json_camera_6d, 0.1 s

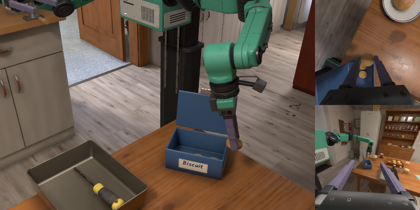R -349 -302 1047, 86 34 -37, -50 45 -74, 80. L 199 90 880, 25 86 44, -25 50 -83, 41. Camera 663, 0 -85 -53
{"right": {"position": [-0.349, -0.302, 1.047], "rotation": [0.086, -0.824, -0.561, -0.499, 0.451, -0.740], "gripper": 0.080}, "left": {"position": [0.199, 0.090, 0.880], "rotation": [0.934, -0.095, -0.344, -0.254, 0.498, -0.829], "gripper": 0.041}}

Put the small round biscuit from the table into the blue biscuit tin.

{"right": {"position": [-0.350, -0.302, 1.047], "rotation": [0.087, -0.824, -0.560, -0.499, 0.450, -0.740], "gripper": 0.080}, "left": {"position": [0.175, 0.075, 0.899], "rotation": [0.968, -0.152, -0.199, -0.091, 0.525, -0.846], "gripper": 0.039}}
